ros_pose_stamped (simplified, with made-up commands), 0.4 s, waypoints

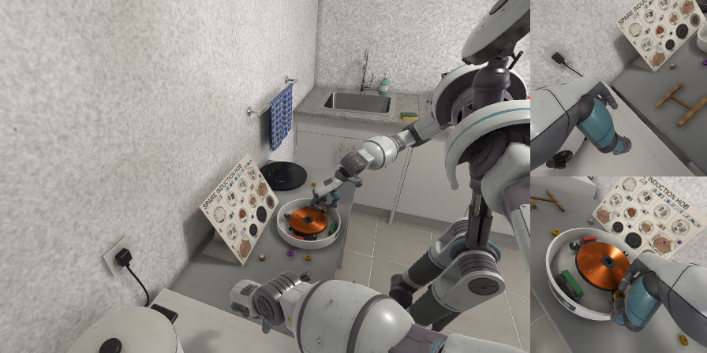R 455 -146 828, -1 2 -100, 92 40 0, 8, tips 24 37 133, 26 76 135, 9 55 79. L 522 500 955, 1 0 -100, -95 31 -1, 50, tips 21 -10 153, 21 -106 155, 8 -54 93. Base. Camera 301 879 1702, 33 -76 -56, -93 -37 -4
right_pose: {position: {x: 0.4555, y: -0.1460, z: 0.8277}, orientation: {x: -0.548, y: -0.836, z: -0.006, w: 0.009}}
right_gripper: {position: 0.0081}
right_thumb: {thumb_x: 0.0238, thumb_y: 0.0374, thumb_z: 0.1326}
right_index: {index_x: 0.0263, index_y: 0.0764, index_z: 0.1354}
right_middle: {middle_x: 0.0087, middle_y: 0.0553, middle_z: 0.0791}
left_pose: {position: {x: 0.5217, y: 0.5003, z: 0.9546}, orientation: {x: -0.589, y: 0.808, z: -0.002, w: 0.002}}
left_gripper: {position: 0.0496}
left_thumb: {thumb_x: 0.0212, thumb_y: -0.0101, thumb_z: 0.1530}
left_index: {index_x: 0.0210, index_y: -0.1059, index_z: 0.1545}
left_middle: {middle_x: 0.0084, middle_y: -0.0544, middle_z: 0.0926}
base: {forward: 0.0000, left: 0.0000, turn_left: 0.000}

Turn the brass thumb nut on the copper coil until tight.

right_pose: {position: {x: 0.4533, y: -0.1474, z: 0.8280}, orientation: {x: -0.855, y: -0.519, z: -0.008, w: 0.004}}
right_gripper: {position: 0.0000}
right_thumb: {thumb_x: 0.0246, thumb_y: 0.0419, thumb_z: 0.1314}
right_index: {index_x: 0.0269, index_y: 0.0699, index_z: 0.1325}
right_middle: {middle_x: 0.0088, middle_y: 0.0552, middle_z: 0.0791}
left_pose: {position: {x: 0.5216, y: 0.5005, z: 0.9548}, orientation: {x: -0.589, y: 0.808, z: -0.002, w: 0.003}}
left_gripper: {position: 0.0494}
left_thumb: {thumb_x: 0.0212, thumb_y: -0.0104, thumb_z: 0.1530}
left_index: {index_x: 0.0210, index_y: -0.1061, index_z: 0.1545}
left_middle: {middle_x: 0.0084, middle_y: -0.0540, middle_z: 0.0918}
base: {forward: -0.0001, left: 0.0000, turn_left: 0.000}
